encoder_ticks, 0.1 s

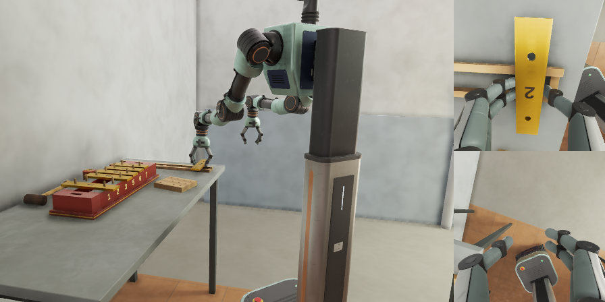R joints 40 -9 54 -12 -88 116, 646 -169 880, 12 -7 -99, -35 -94 3, 51, tips 0 -35 146, 12 33 146, -12 33 147. L joints 36 -6 47 -7 -82 52, 598 181 797, 1 2 -100, -68 -73 -3, 38, tips 0 28 145, 12 -27 147, -12 -27 147. Torso joints 791. Base. Camera -965 973 1222, 84 -51 -20, -52 -86 2
2508,1942,2660,1911,1049,3365,51,0,-35,146,12,33,146,-12,33,147,2458,1975,2581,1971,1113,2636,38,0,28,145,12,-27,147,-12,-27,147,791,0,0,2048

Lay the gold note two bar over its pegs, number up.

2505,1942,2664,1911,1048,3364,52,0,-35,146,12,33,147,-12,33,147,2444,1969,2670,1967,1038,2628,23,0,2,135,12,-8,141,-12,-7,141,792,0,0,2048
